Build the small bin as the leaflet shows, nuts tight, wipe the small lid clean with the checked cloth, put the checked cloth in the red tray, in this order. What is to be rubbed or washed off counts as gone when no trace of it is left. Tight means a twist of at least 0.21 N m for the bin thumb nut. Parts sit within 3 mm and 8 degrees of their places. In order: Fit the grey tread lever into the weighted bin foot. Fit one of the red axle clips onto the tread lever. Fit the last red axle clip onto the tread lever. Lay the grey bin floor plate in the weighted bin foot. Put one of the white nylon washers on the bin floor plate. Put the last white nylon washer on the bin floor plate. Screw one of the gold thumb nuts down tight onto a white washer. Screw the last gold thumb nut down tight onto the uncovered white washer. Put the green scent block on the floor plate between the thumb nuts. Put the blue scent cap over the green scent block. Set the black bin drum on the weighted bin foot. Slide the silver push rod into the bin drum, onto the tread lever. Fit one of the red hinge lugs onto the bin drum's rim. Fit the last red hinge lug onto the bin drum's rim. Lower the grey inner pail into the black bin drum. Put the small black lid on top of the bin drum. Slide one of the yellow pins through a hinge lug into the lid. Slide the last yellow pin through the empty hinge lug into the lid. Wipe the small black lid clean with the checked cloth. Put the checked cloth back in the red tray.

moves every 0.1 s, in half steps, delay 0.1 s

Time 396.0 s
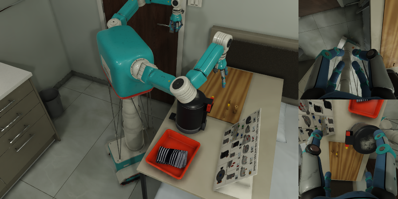C544 R581700490499600500456500590126t500427623i572500623m500572623r428500623e532679444 L542726672499600500599501516028t500521623i520500623m500480623r480500623e478675695

B488551587
B489553581
R498498498 B490554571
B492556559
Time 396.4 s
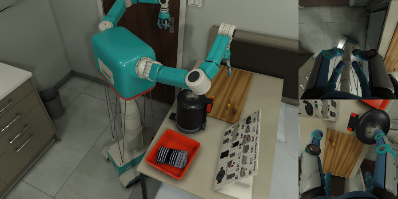C544 R590700509499600500441500581126t500427623i572500623m500572623r428500623e551679456 L521726682499600499595501532028t500521623i520500623m500480623r480500623e453675694

L502498498 B494557549
R500498500 L502498502 B497559530
R500498500500502500500
R500498496 L502496498
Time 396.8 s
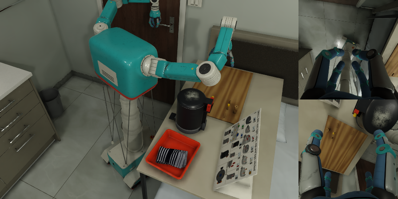C544 R597700528499600499431500572126t500427623i572500623m500572623r428500623e565679470 L505727690499600499589501545028t500521623i520500623m500480623r480500623e435675692

R496496490 L502494492
hold
R496496498 L496496498
hold
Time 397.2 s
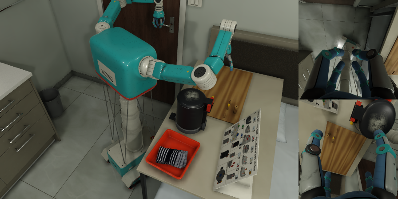C544 R593700518499600500436499577126t500427623i572500623m500572623r428500623e558678464 L513726686499600500592501539028t500521623i520500623m500480623r480500623e442675693

hold
hold
hold
B500500500
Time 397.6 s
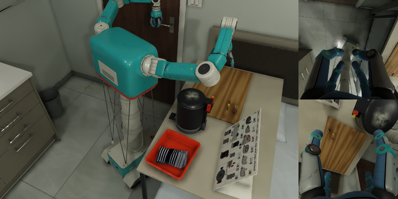C544 R596700525499600500433500574126t500427623i572500623m500572623r428500623e563678469 L509727689499600499590501543028t500521623i520500623m500480623r480500623e437675692

E494499
R500498502 L498498502 E476496
R506502512500498502500 L494500506500498500500 E450492
R498496504500498500500 E420487
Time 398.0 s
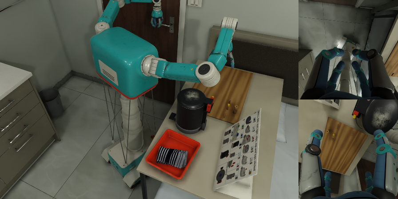C544 R597700525499600500433499575126t500427623i572500623m500572623r428500623e563678468 L510727690499600499591501542028t500521623i520500623m500480623r480500623e438675693

R494494494 L494494496 E392483
R495496493 L503496495500502500500 E368479
R499500496500502500500 L506498498 E350476
E338474
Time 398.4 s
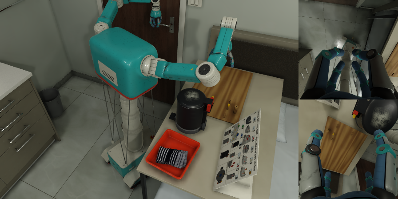C544 R596700525499600500433500574126t500427623i572500623m500572623r428500623e564679469 L508726689499600499590501543028t500521623i520500623m500480623r480500623e437675693

L499498498 E333473
R497496494 L500496494 E335474
E344475
R498498499 L500498500 E361478
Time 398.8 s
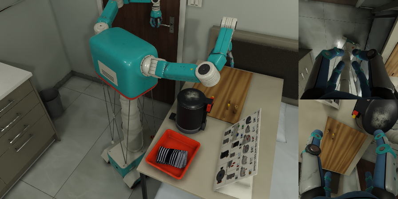C544 R596700525499600500433500574126t500427623i572500623m500572623r428500623e564679469 L508726689499600499590501543028t500521623i520500623m500480623r480500623e437675692

E383481
E410486
E441490
hold
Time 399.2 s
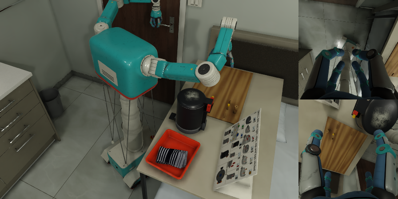C544 R595700525499600500433500574126t500427623i572500623m500572623r428500623e564678469 L508727689499600499590501543028t500521623i520500623m500480623r480500623e437675692

hold
hold
hold
hold
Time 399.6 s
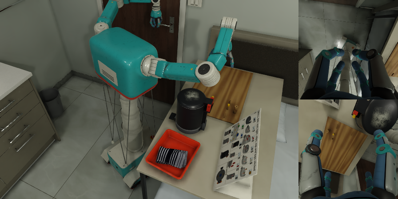C544 R595700525499600500433500574126t500427623i572500623m500572623r428500623e564678469 L508727689499600499590501543028t500521623i520500623m500480623r480500623e437675692

hold
hold
R511520502500502500500t500508500i492500500m500492500r508500500
R524546505500506500500t500512500i488500500m500488500r512500500
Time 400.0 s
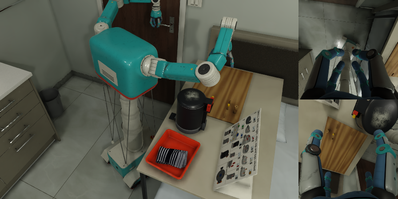C544 R596700525499600500433500574126t500428623i572500623m500572623r428500623e564678469 L508727689499600499590501543028t500521623i520500623m500480623r480500623e437675692

R532570507500506500500t500511500i489500500m500489500r511500500
R535584510502506500500t500509499i490500499m500490499r510500499
R535590510t500506500i489500500m500490500r511500500
R535590508500504498500t500505500i489500500m500489500r511500500
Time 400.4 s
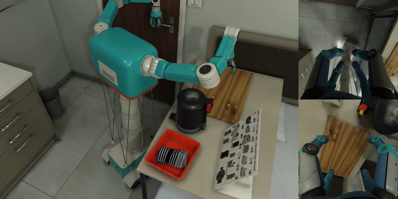C544 R603717527499600500437499577103t500442623i558500623m500558623r442500623e564681468 L508727689499600499590501543028t500521623i520500623m500480623r480500623e437675692

R535592508500504498500t500505500i488500500m500488500r512500500
R535592508502504500500t500506500i489500500m500489500r511500500
R535590508502504500500t500508500i489500500m500489500r511500500
R533590509500504498500t500508500i488500500m500488500r512500500
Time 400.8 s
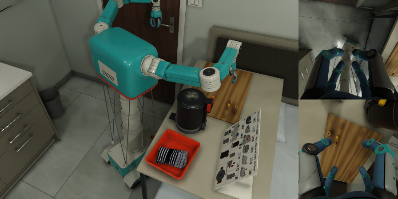C544 R611738529499600500439499579083t500448623i545500623m500545623r455500623e568687470 L508727689499600499590501543028t500521623i520500623m500480623r480500623e437675692

R533590509500504498500t500509500i488500500m500488500r512500500
R533592509501504498500t500508500i488500500m500488500r512500500
R533590509502504500500t500512500i487500500m500487500r513500500
R533592509500504500500t500512500i494500500m500494500r506500500
